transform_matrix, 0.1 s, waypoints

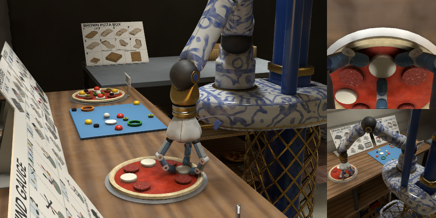R 392 363 15, 0 -1 -100, 52 85 -1, 45, tips 0 -30 132, 26 16 132, -27 16 132. Base. Camera 743 1281 459, -30 -91 -27, -95 31 -1
matrix: -0.853 0.522 0.002 0.392 0.522 0.853 -0.010 0.363 -0.007 -0.008 -1.000 0.015; gripper: 0.045; thumb: 0.000 -0.030 0.132; index: 0.026 0.016 0.132; middle: -0.027 0.016 0.132
base: 0.000 0.000 0.000

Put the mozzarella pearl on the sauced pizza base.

matrix: -0.853 0.522 0.002 0.392 0.522 0.853 -0.010 0.362 -0.007 -0.007 -1.000 0.029; gripper: 0.044; thumb: 0.000 -0.028 0.132; index: 0.025 0.015 0.132; middle: -0.027 0.015 0.132
